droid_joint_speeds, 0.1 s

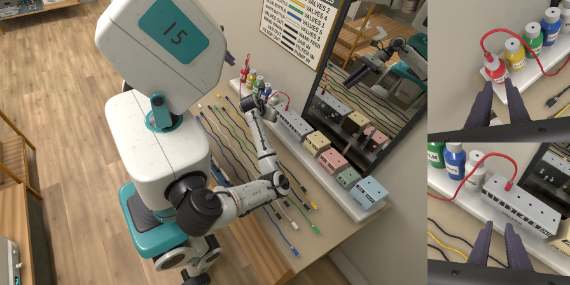R joints 59 -1 -66 90 20 -90 43, 566 97 134, 65 16 -74, 40 -90 16, 23. L joints 65 72 -57 70 99 -59 -43, 611 517 171, 62 -23 -75, -50 -85 -15, 23. Torso joints 334. Base. Camera -33 -473 942, 29 55 -78, 88 -48 -1

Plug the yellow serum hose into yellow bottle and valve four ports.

[0.10, 0.25, 0.14, 0.32, 0.58, -0.52, -0.54, 0.82, 0.22, 0.03, -0.07, 0.12, -0.36, -0.54, -0.19, 0.82, 0.000, 0.000, 0.000, 0.00]
